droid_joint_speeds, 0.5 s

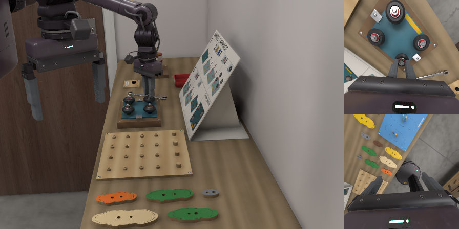R joints 158 54 -140 128 -77 33 -161, 373 -260 312, 0 0 -100, -74 -68 0, 110. L joints 82 76 -100 88 -71 -2 148, 433 470 66, 0 0 -100, -72 70 0, 19. Torso joints 826. Base. Camera 589 -914 571, -5 92 -39, 100 4 -2

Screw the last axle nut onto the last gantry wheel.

[-0.01, 0.00, 0.00, 0.00, 0.01, -0.01, 0.00, 0.00, 0.03, -0.01, -0.05, -0.01, 0.01, 0.01, -0.19, 0.91, 0.003, 0.000, 0.000, 0.000]
